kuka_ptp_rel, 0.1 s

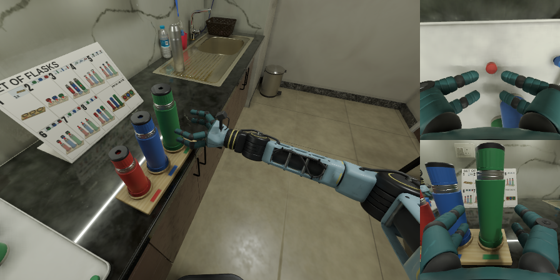R joints 56 39 -76 99 6 8 146, 538 60 995, 42 91 0, 91 -42 0, 82, tips 19 -49 131, 19 49 131, -19 48 131, -19 -49 131. L joints 118 110 -116 73 -99 88 -60, 252 700 874, 0 0 -100, 90 -43 0, 30, tips 19 23 109, 19 -23 109, -19 -24 109, -19 23 109. Torso joints 668. Base. Camera 132 0 1367, 68 -2 -74, -3 -100 0

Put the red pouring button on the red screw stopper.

R: GRIP(81.9)
L: PTP_REL {A1 0.14, A2 -0.22, A3 -1.25, A4 -0.34, A5 0.41, A6 -1.05, A7 0.03}
L: GRIP(29.5)
